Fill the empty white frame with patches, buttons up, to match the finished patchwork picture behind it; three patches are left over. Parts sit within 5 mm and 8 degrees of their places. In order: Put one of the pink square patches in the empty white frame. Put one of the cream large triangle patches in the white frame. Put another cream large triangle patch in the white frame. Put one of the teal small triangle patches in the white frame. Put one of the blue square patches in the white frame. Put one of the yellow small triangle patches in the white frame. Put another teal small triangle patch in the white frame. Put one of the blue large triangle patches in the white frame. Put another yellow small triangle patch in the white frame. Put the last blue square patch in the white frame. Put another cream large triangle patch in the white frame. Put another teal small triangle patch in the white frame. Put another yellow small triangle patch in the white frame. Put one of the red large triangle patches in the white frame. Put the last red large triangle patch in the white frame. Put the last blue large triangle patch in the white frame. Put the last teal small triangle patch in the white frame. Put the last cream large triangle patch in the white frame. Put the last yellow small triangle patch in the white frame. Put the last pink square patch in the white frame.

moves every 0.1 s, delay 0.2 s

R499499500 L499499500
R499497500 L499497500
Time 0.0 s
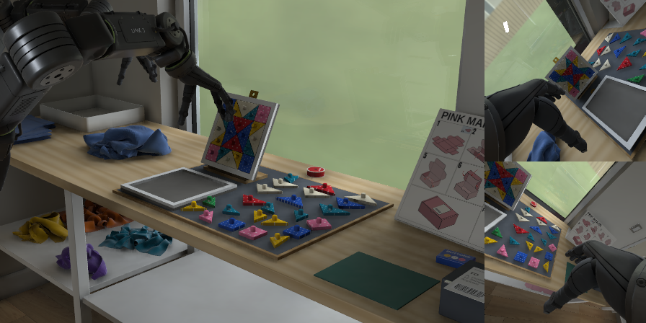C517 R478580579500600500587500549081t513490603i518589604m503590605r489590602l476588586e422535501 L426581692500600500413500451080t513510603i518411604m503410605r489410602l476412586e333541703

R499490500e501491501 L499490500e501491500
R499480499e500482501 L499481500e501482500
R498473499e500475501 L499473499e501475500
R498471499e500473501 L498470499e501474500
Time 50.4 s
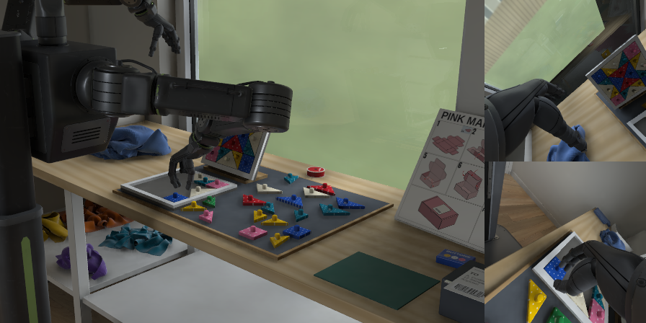C517 R461641649500600500418500558022t513522604i520556605m506557605r492534554l482534549e511574575 L441567734500600500430500429080t513510603i518411604m503410605r489410602l476412586e348527718

R511505490
hold
hold
R500500499
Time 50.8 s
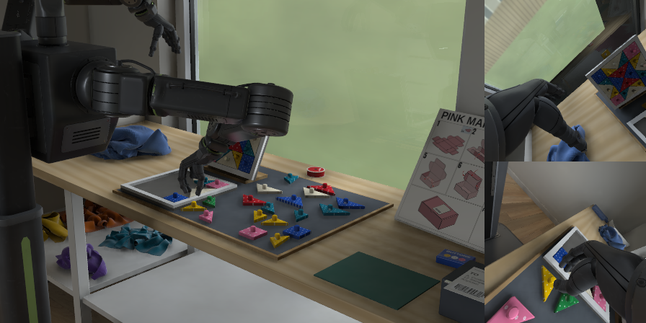C517 R467643644499600501420499560022t513522604i520556605m506556605r492534555l482533550e510573567 L441567734500600500430500429080t513510603i518411604m503410605r489410602l476412586e348527718

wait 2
R499506499
R499513499499501499500
R499516499
R499515499t500502500i500498500m500497500
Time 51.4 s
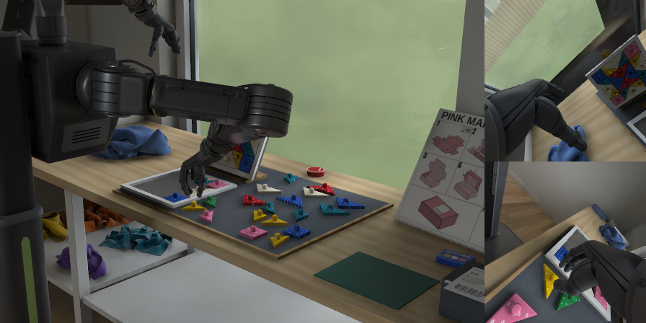C517 R467644644500600500420500560022t513522604i520556605m506556605r492534555l482533550e510574566 L441567734500600500430500429080t513510603i518411604m503410605r489410602l476412586e348527718

R500512500t500505500i500496500m500495500
R499508500i500496500m500495500
R499504500t500504500i500495500m500495500
Rt500504500i500495500m500495500
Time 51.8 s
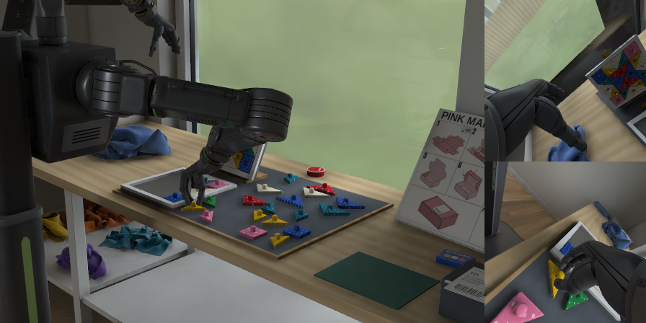C517 R467650644500600499421501561016t513525604i520554605m506553605r492534555l482533550e510576568 L441567734500600500430500429080t513510603i518411604m503410605r489410602l476412586e348527718

Rt500504500i500495500m500494500
Rt499504500i500495500m500494500
Rt500501500i500499500m499498499
Rt500506498i499498499m499497498r500500499
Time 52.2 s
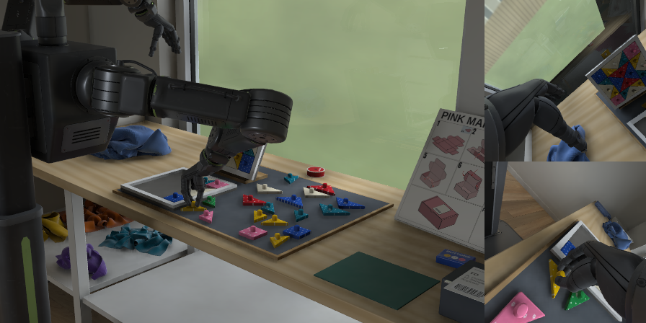C517 R467650644500600499421501561008t513528605i520549606m506548606r492534555l482533550e510577568 L441567734500600500430500429080t513510603i518411604m503410605r489410602l476412586e348527718

Rt501509497i499498499r500500497l500500498
R500498499i499497499m500496498
R500488499t500509498i499495499m500495498
R499477501501500500500t500508498r500500498l500500498
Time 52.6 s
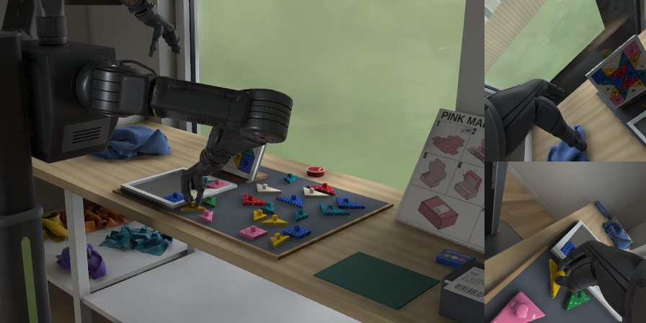C517 R467650644500600499421501561007t513529604i520548606m505547606r492534554l482533549e510577568 L441567734500600500430500429080t513510603i518411604m503410605r489410602l476412586e348527718

R500472509r500500498
R501474518
R502482533r500500498l500501498
R503490544e503497544
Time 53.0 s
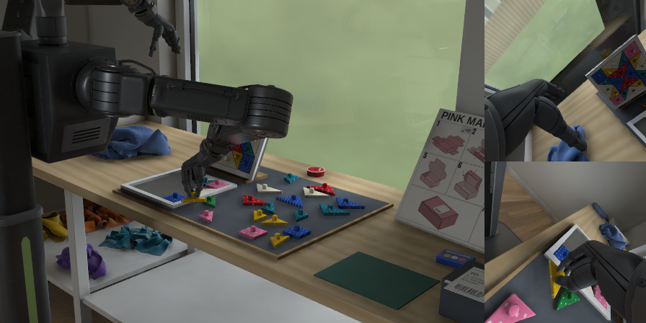C517 R467643645500600500421500561006t513529605i520548606m505547606r492533551l482533546e510574567 L441567734500600500430500429080t513510603i518411604m503410605r489410602l476412586e348527718

R504495554500501500500e501500552
R504498557r499501499l500501499e498501553
R503501551
R503504541501501500500
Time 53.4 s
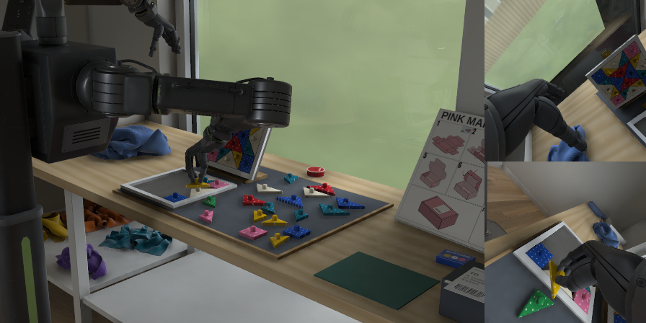C517 R469640661500600500421500561006t513529605i520548606m505547606r492533550l482534545e511573580 L441567734500600500430500429080t513510603i518411604m503410605r489410602l476412586e348527718

R502505528
R502505517r500501499
R500503508
hold
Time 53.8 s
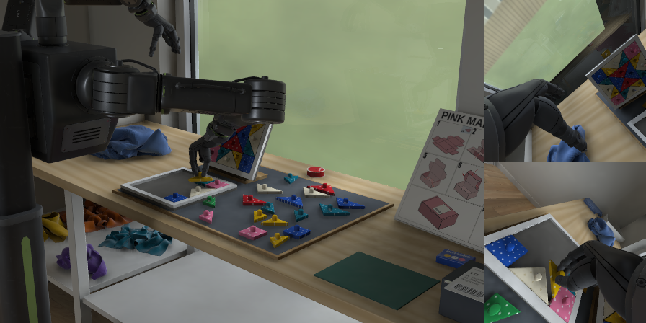C517 R470641676500600500422500562006t513529605i520548606m505547606r491534549l482535544e509575594 L441567734500600500430500429080t513510603i518411604m503410605r489410602l476412586e348527718

hold
hold
R500506499498498501500
R501512499497496502500
R501515499
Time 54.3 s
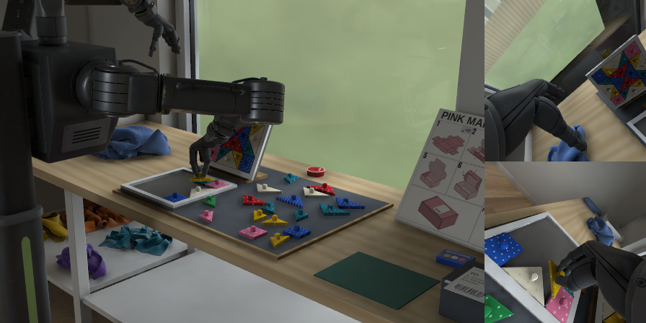C517 R470642677500600500422500562006t513529605i520548606m505547606r491535548l482535544e509576596 L441567734500600500430500429080t513510603i518411604m503410605r489410602l476412586e348527718

R501514499
R503510497
R505506496
R506503496
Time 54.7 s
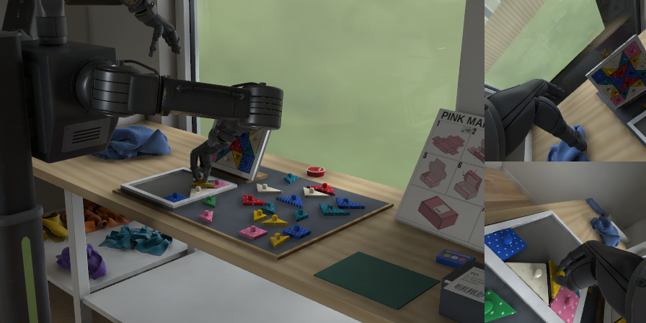C517 R470646677498600497420500559006t513529605i520548606m505547606r491535548l482535544e508579598 L441567734500600500430500429080t513510603i518411604m503410605r489410602l476412586e348527718

R504501497
R502500498
hold
hold
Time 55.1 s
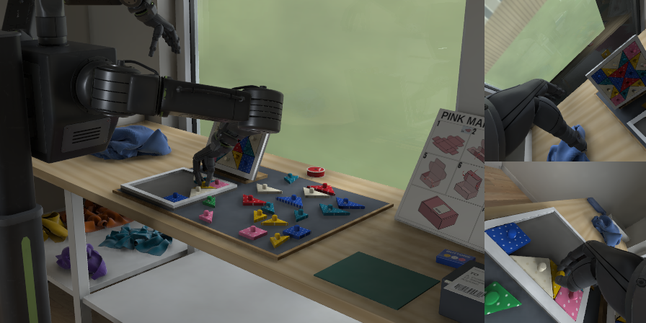C517 R472648676498600497420500559006t513529605i520548606m505547606r491535548l482535544e508581597 L441567734500600500430500429080t513510603i518411604m503410605r489410602l476412586e348527718

R500500499499500500500t499506498i500496498m500497499
Rt500502500i500499500m500499500
Rt500499500i500501500m500501500
R499500499t500499500i499502500m500501500
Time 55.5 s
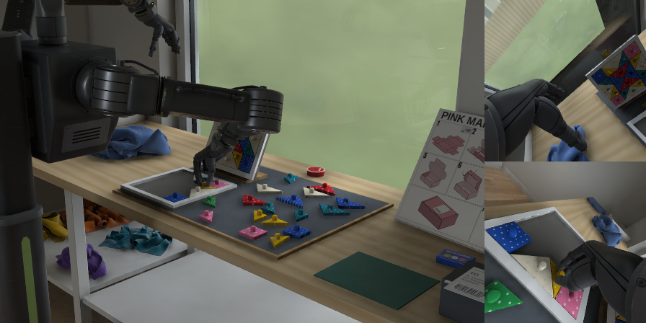C517 R472648676498600497420500559006t513528605i520548606m506547606r491535548l482535544e508581597 L441567734500600500430500429080t513510603i518411604m503410605r489410602l476412586e348527718

Rt500498500i499502500m500502500
Rt500498500i500503500m500503500
Rt500495500i500507500m500508500r500500501l500500501
Rt500497499i500505499m500508499r500498502
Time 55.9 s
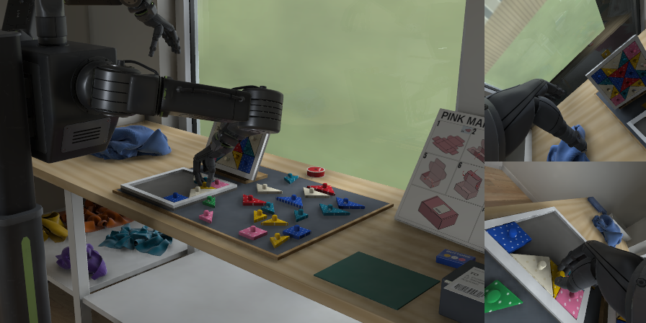C517 R472648676498600496420501559011t513526605i519550606m506549606r491535548l482535544e508581597 L441567734500600500430500429080t513510603i518411604m503410605r489410602l476412586e348527718

Rm500507499r500498503l501498503
R500498499501500500500m500502500r500499505
R500491498502500499500t500499500i501502500l500499502
R502483497504501498500l500500501e504488492
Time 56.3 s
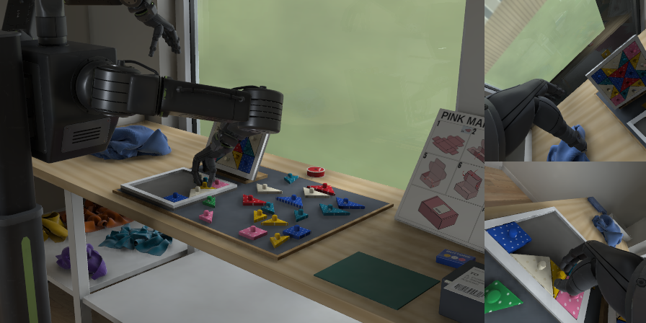C517 R472648676498600496420501559020t513523604i519555605m506557605r492533551l482533546e508581597 L441567734500600500430500429080t513510603i518411604m503410605r489410602l476412586e348527718

R509479493503504498500r500500502l500500501
R520480488502509499500l500500501
R535484483500515500500l500500501
R549488479500520500500l500500501
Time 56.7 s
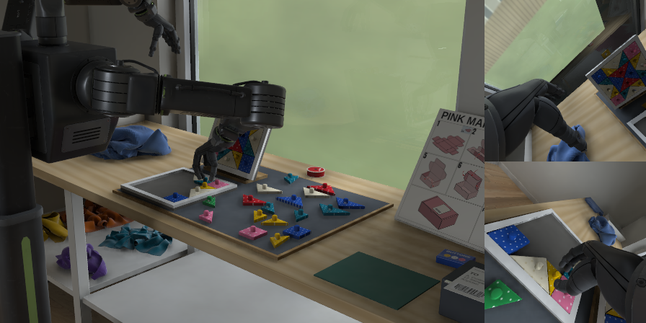C517 R474643675500600500421500562022t513522604i520557605m506557606r492533555l482533548e509577594 L441567734500600500430500429080t513510603i518411604m503410605r489410602l476412586e348527718

R561493480500524500500l500500501e503493464
R569497485500527500500l500500501e502493473
R572499498500528500500
R571500511500529499500
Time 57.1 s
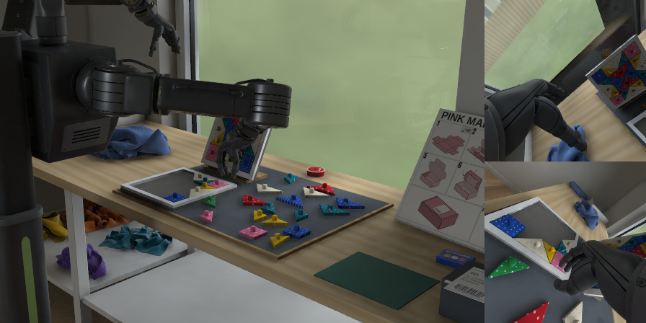C517 R492639668500600500439500579022t513522604i520557605m506557606r492533555l482533549e511574582 L441567734500600500430500429080t513510603i518411604m503410605r489410602l476412586e348527718

R565500528500529499500l501500501
R558502542500529499500
R548504555500529499500e492503557
R538506561500528499500e486503566
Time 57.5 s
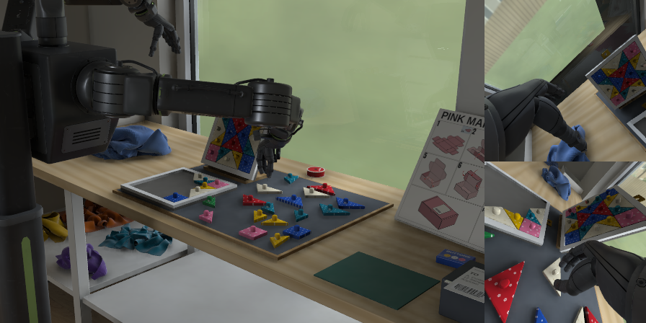C517 R517640674499600500471500596022t513522604i520557605m506557606r492533555l482533550e511574581 L441567734500600500430500429080t513510603i518411604m503410605r489410602l476412586e348527718

R527506558500524498500
R518505548500520498500
R510505534501514498500
R504504521501509498500
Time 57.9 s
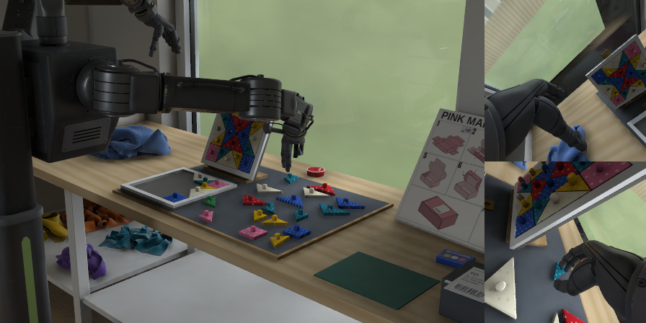C517 R530642694499600499502501600022t513522604i520557605m506557606r492533555l482533550e507575602 L441567734500600500430500429080t513510603i518411604m503410605r489410602l476412586e348527718

R501502510
R499500504
hold
hold
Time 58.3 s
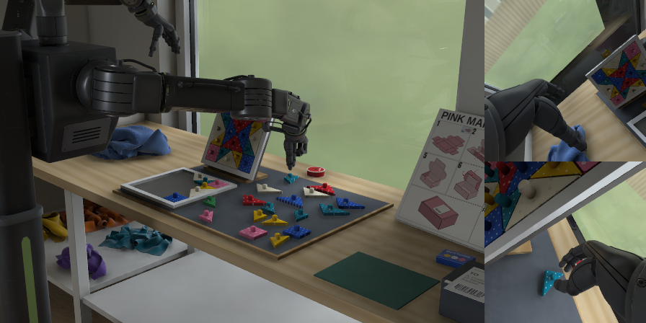C517 R533643701500600500513500599022t513522604i520557605m506557606r492533555l482533550e503577613 L441567734500600500430500429080t513510603i518411604m503410605r489410602l476412586e348527718

hold
hold
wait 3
R498506499
R498512499500500501500
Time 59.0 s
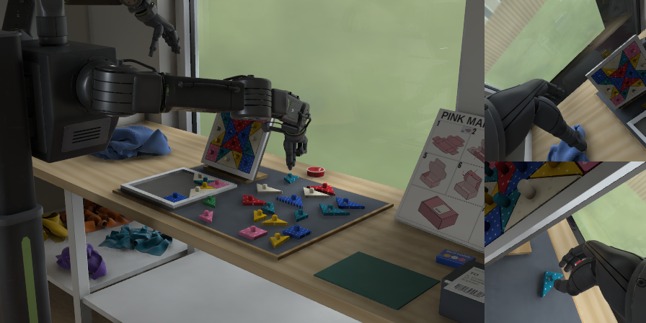C517 R533643701501600500513500599022t513522604i520557605m506557606r492533555l482533550e502577613 L441567734500600500430500429080t513510603i518411604m503410605r489410602l476412586e348527718

R498515499
R499515498t500502500i500498500m500497500
R499511498t500505500i500496500m500494500
R499507498i500496500
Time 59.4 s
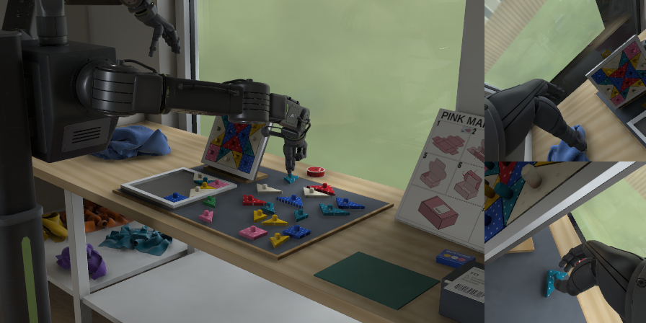C517 R532647702500600500513500599022t513522604i520557605m506557606r492533555l482533550e501580614 L441567734500600500430500429080t513510603i518411604m503410605r489410602l476412586e348527718

R498503499t500504500i500495500m500494500
Rt500504500i500495500m500494500
Rt500504500i500495500m500494500
Rt500499500i500495500m500499499
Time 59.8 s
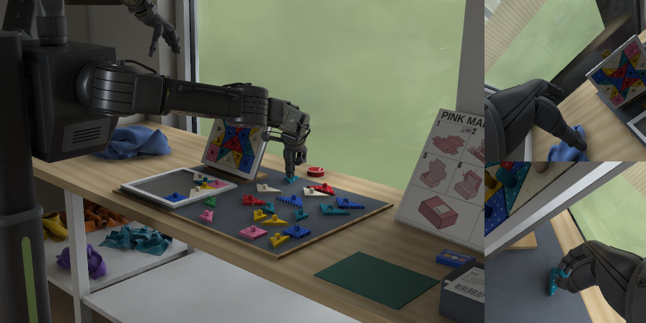C517 R532650701500600500513500599011t513527604i520552605m506550606r492533555l482533550e500582615 L441567734500600500430500429080t513510603i518411604m503410605r489410602l476412586e348527718

Ri500495500
Ri499495500
Rt500505499i499499499m500497499
R499497499t500509498m500496499r500501498l500500498
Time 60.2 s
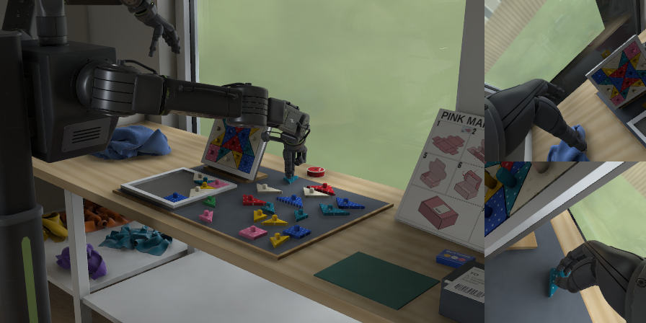C517 R532650701500600500513500599009t513526605i521547606m506548605r492533555l482533550e500582615 L441567734500600500430500429080t513510603i518411604m503410605r489410602l476412586e348527718

R499487498t501508498r500500498
R499477496i500499499r500500497l500500498
R496472488500498499500t500505499i499497500r500500498l500500498
R491474477500496499500i499497499m499496498e517476471
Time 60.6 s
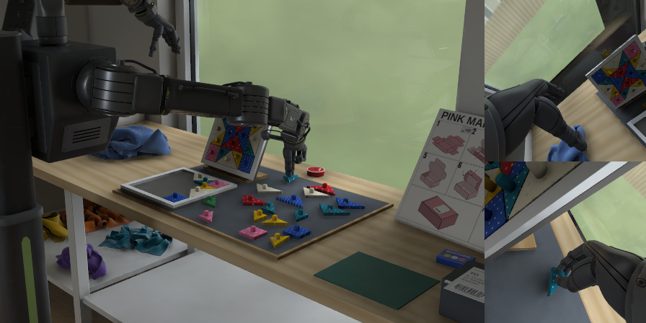C517 R532648701500600500513500599007t513528604i520548605m506548605r492534554l482533549e501582614 L441567734500600500430500429080t513510603i518411604m503410605r489410602l476412586e348527718

R484481462500494500500t500506498i499496499m499495498r500501498l500501498e520476457
R476489449500493501500t500507498e519479445
R467496440500491501500t500508498r500501498l500501498e516483440
R459498438500489501500r500501498e511485440
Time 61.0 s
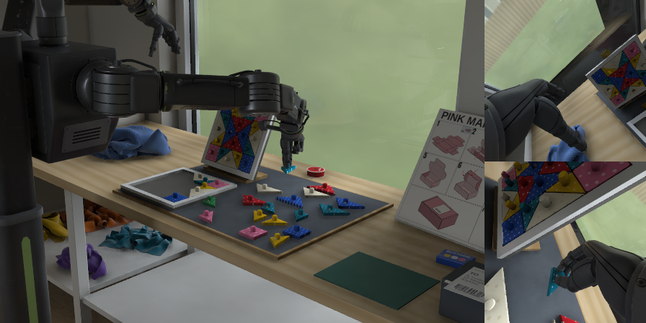C517 R529640693501600500508500600007t513528605i520547605m505547605r492534551l482534546e507573604 L441567734500600500430500429080t513510603i518411604m503410605r489410602l476412586e348527718

R450500441500489501500l500501498
R443500447499489501500r500501498
R436500457499489501500
R431500467499488501500
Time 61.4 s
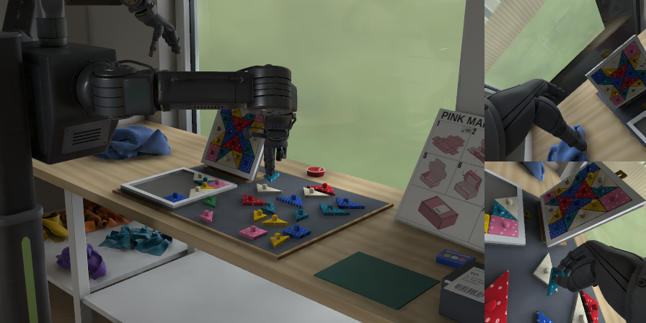C517 R514639672501600501496499600006t513528605i520547605m505547605r492535549l482535544e511567582 L441567734500600500430500429080t513510603i518411604m503410605r489410602l476412586e348528718

R426500479500488501500
R423500489500489501500e501503506
R422500500499489501500e501507522 Le501500501
R424500507499489501500e501511534
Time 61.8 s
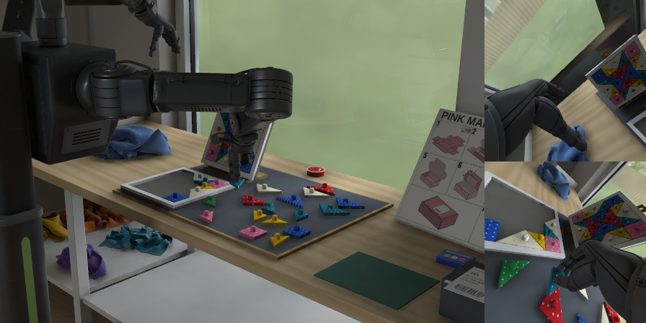C517 R491639661501600501482500598006t513528605i520547605m505547605r492536548l482535544e511566571 L441567734500600500430500429080t513510603i518411604m503410605r489410602l476412586e348528718

R435502511500490501500e500512537
R449504511500492501500e498513535
R466505509e498511526
R478504506500497501500t498505498i500498499
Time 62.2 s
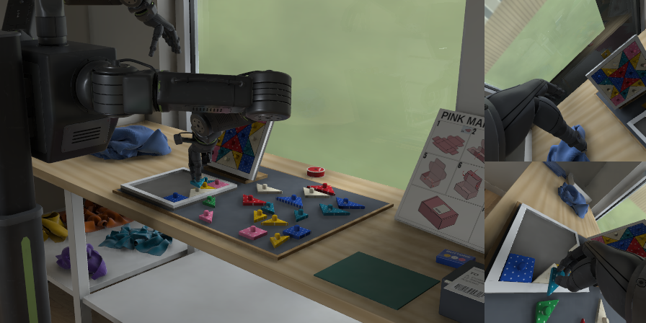C517 R466640663501600500470500595006t513528605i520547605m505547605r492536548l482535544e511569581 L441567734500600500430500429080t513510603i518411604m503410605r489410602l476412586e348527718

R489502503r500500501l501499501
R495501500501499500500
Rt500506499i500499500
hold
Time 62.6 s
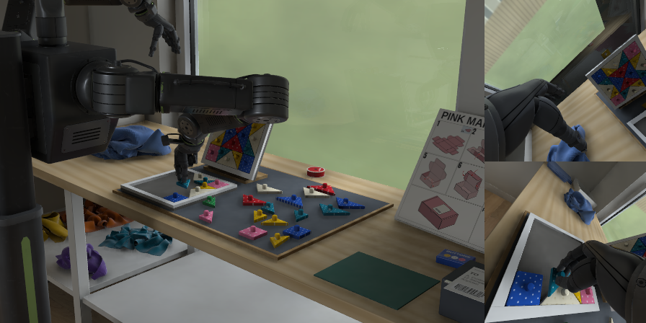C517 R458641665500600500467500594006t512528604i520546605m505547605r492535549l482534544e511573588 L441567734500600500430500429080t513510603i518411604m503410605r489410602l476412586e348527718

hold
hold
hold
R500500499
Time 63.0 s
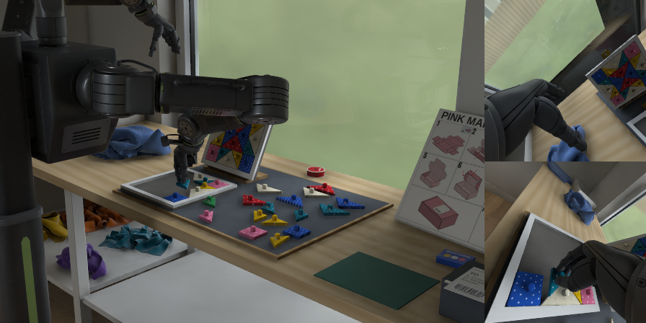C517 R458641665500600500467500594006t512528605i520547605m505547605r492535549l482534545e511573588 L441567734500600500430500429080t513510603i518411604m503410605r489410602l476412586e348527718

R501500499
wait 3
R499506499500497500500
R499512499500495500500
R499515499
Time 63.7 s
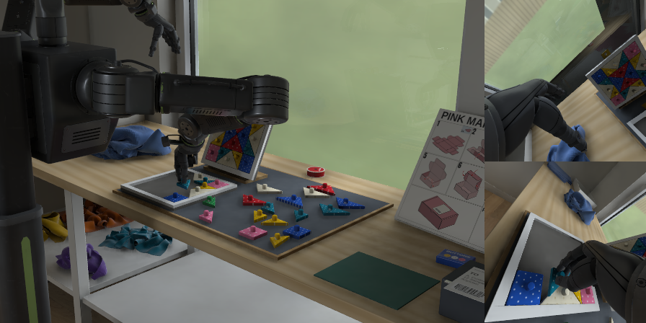C517 R458642665500600500467500594006t512528605i520547605m505547605r492535549l482534545e511573588 L441567734500600500430500429080t513510603i518411604m503410605r489410602l476412586e348527718

R499514499
R501511496500499500500
R502507493
R503503492
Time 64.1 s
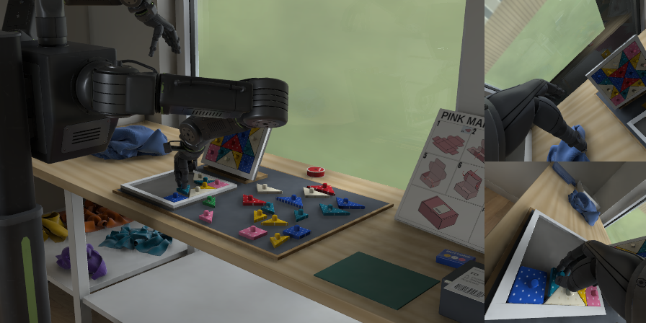C517 R458646665500600500463500593006t512528605i520547605m505547605r492535549l482534545e510575589 L441567734500600500430500429080t513510603i518411604m503410605r489410602l476412586e348527718

R502501494
R501500496
R500500498
hold
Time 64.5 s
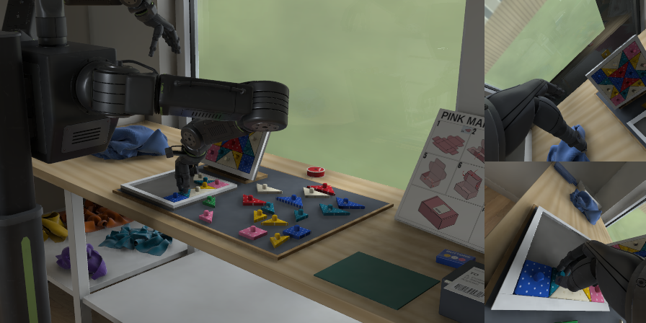C517 R459648663500600500462500592006t512528605i520547605m505547605r492535549l482534545e510576587 L441567734500600500430500429080t513510603i518411604m503410605r489410602l476412586e348527718

hold
Rt500503499m500498499
R500501499t499500500i500499500m500499500
Rt500499500i500501500m500501500
Rt500498500i500502500m500502500
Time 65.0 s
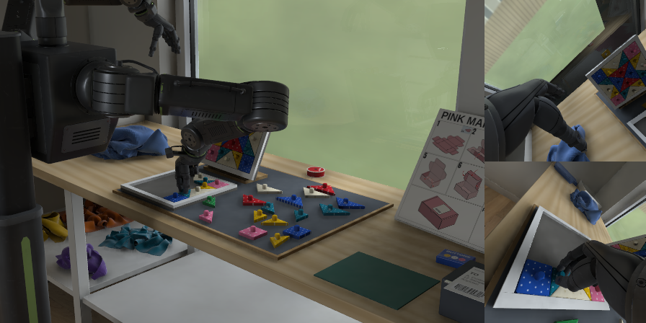C517 R459648663500600500462500592006t513528605i520547605m505547605r492535549l482534545e510576586 L441567734500600500430500429080t513510603i518411604m503410605r489410602l476412586e348527718

Rt500498500i500503500m500503500
Rt500497500i500503500m500503500
Rt500495500i500506500m500506500r500500502l500500501
Rr500500503l500499503
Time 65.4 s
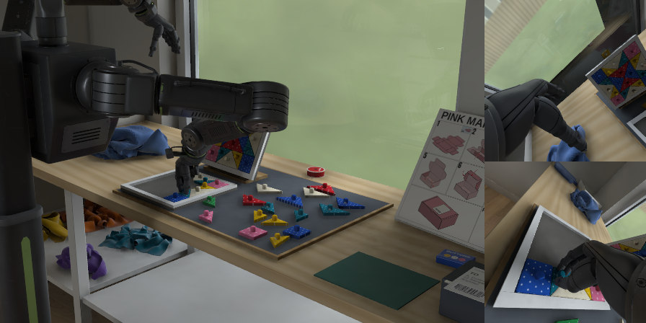C517 R459649663500600500462500592011t512526605i521549606m505550606r492535549l482534545e510576586 L441567734500600500430500429080t513510603i518411604m503410605r489410602l476412586e348527718

Rt500496500i499504500m500503500l500499503
Rt500499500l500499503
R499499499t500499500i499501500m500501500r500500502
R499492499i500502500m500502500
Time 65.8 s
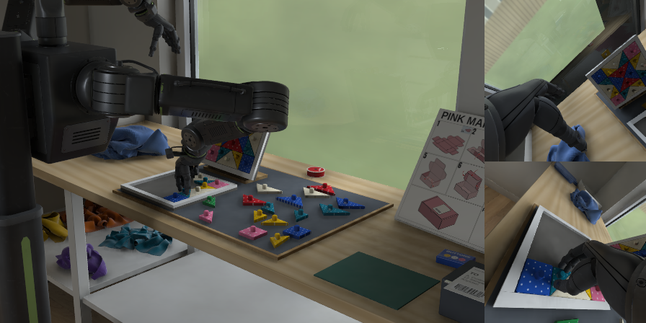C517 R459649663500600500462500592021t512522605i520555606m505555606r492535552l482533547e510576586 L441567734500600500430500429080t513510603i518411604m503410605r489410602l476412586e348527718

R501483499500501500500i500501500l500500502
R509479498500504500500t500501500r500499501
R519480498500508500500
R533484496500514500500e502486479
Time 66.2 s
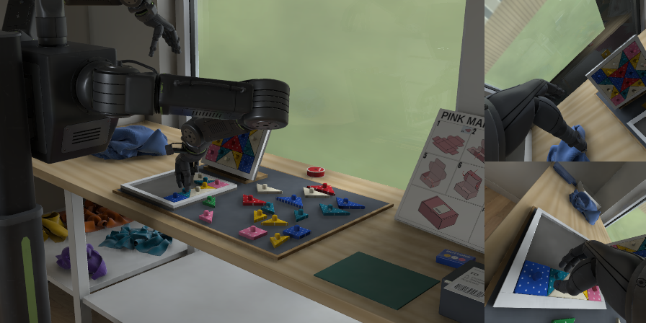C517 R460645663500600500463500593023t512521605i520556606m505557606r492535554l482533550e511575586 L441567734500600500430500429080t513510603i518411604m503410605r489410602l476412586e348527718

R547488495500519500500r500499501
R558492493500524500500
R563496493500526499500
R566499492500528499500
